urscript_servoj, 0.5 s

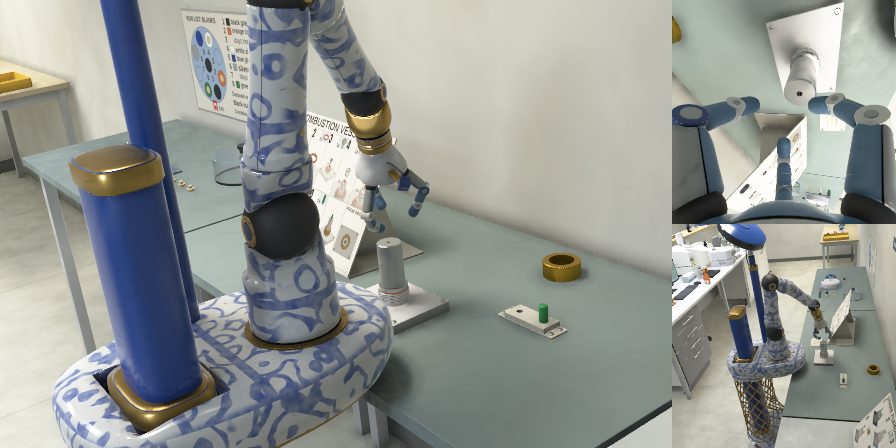R joints 94 10 121 142 -14 28 -102, 354 136 184, 23 15 -96, -74 66 -7, 60, tips 0 -38 140, 33 19 140, -33 19 140. Torso joints 587. Base. Camera -465 -1018 715, 49 80 -35, 82 -55 -12
servoj([1.6485, 0.1801, 2.1104, 2.4714, -0.2484, 0.4971, -1.7729])
rq_move(147)
set_thumb([0.000, -0.038, 0.140])
set_index([0.033, 0.019, 0.140])
set_middle([-0.033, 0.019, 0.140])
set_torso([0.587])
set_base([0.000, 0.000, 0.0000])

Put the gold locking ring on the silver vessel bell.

servoj([1.2618, 0.2522, 1.6223, 2.3098, -0.2198, 0.5002, -1.9694])
set_index([0.033, 0.020, 0.140])
set_middle([-0.033, 0.019, 0.139])
set_base([0.000, 0.000, -0.0001])
